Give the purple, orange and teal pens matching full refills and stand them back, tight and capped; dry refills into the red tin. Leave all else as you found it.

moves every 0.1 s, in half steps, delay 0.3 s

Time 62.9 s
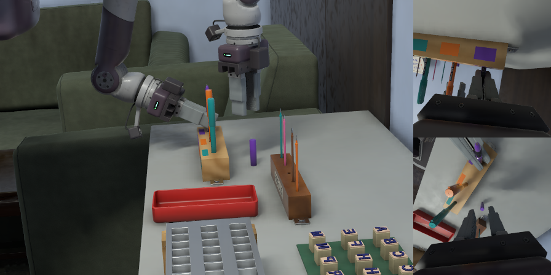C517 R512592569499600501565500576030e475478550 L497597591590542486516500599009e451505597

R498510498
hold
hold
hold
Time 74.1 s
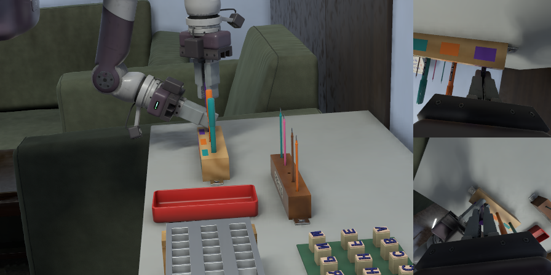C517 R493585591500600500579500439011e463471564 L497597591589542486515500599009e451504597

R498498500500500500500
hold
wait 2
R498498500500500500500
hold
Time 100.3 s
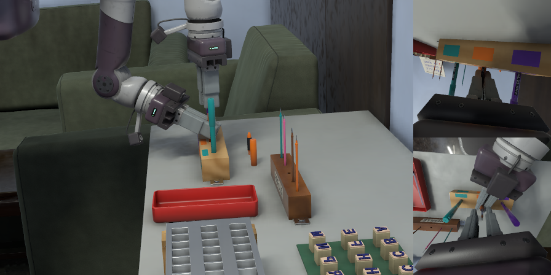C517 R494585575500600500470500595020e466466555 L498597574587542473529500596009e450504588

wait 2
R500494500
R500490500
R498476500
R498460500
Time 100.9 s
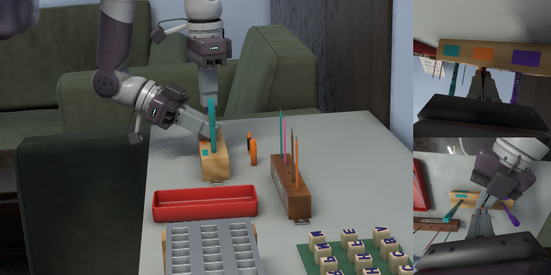C517 R494584575500600500470500595002e466466555 L498597574587542473529500596009e450504588

R496444500
R498430500 L498498500500500500521
R498426500
R498430500 L496496500
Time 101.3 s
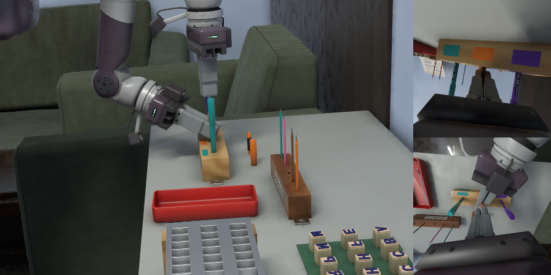C517 R494576575500600500470500595002e463459554 L498597574587542473529500596009e450505588

R498448500 L484492505
R498466500 L471486508
R498484500 L459478514
L451476515
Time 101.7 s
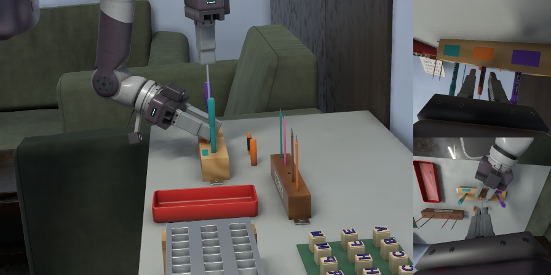C517 R494562575500600500470500595002e459449551 L496597574587542473529500596030e449504588

R498498500 L457480514
L471486508
L486492503
hold
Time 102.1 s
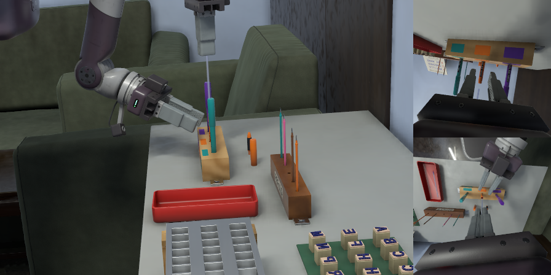C517 R494560575500600500470500595002e458448550 L487592577586543473529500596030e448500589

hold
hold
R500498496502496496500
R504498492504492492500
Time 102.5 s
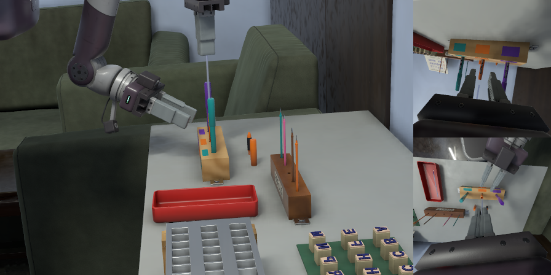C517 R494560575500600500470500595002e458448550 L485591578587542473529500596030e447500589

R509498486507486486500
R511496481509480480500
R513496475511480477500
R512498469509482474500
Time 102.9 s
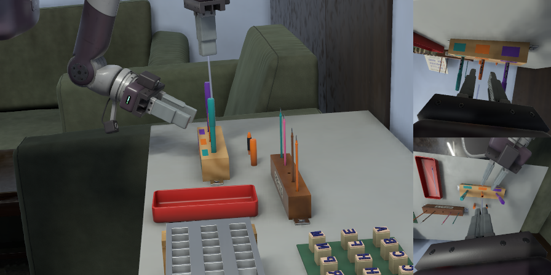C517 R495560574505600503464499593002e457446548 L485592578587542473529500596030e447500589

R505504456509492474500
R495510444511504475500
R490516429512514473500e502502466
R489518417512518473500e508510460
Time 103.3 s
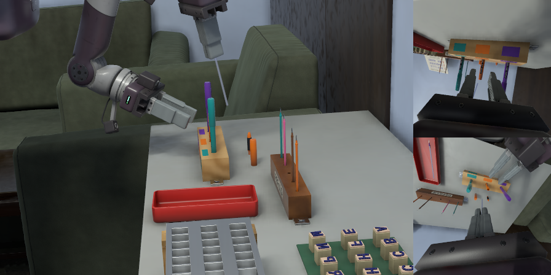C517 R498560566523596513453499588002e455443542 L485592578587542473529500596030e447500589

R487520413510522473500e512520461
R485524415508524472500
R483532417508524472500
R481542417505524474500
